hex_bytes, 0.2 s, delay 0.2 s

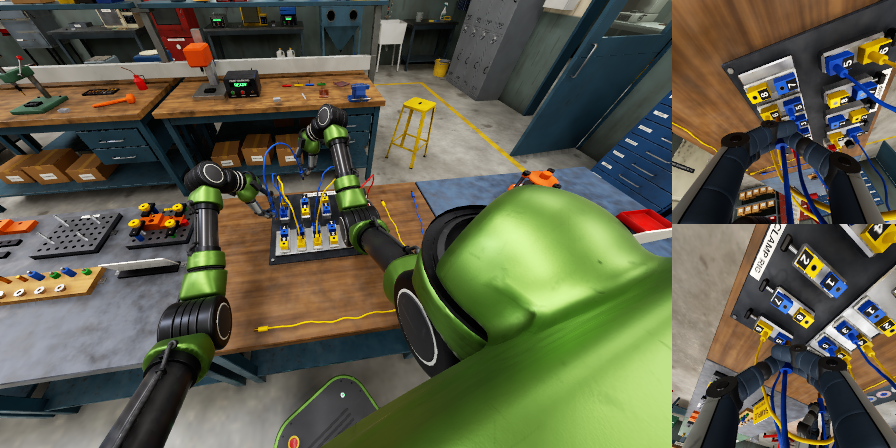R -126 508 718, -28 95 -12, 73 13 -67, 0, tips 0 -7 144, 12 -4 141, -12 13 147. L -218 542 539, 42 91 5, 25 -17 95, 0, tips 0 7 144, 12 4 142, -12 -14 146. Base. Head -38 48. Camera 732, 0 75 66, 100 0 0

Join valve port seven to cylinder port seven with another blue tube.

88583592B80E7ED805FFF80080080080080080080080080086F7CA90F7FD7F7812FFF80081580E8007F28088007ED80D800800800800800
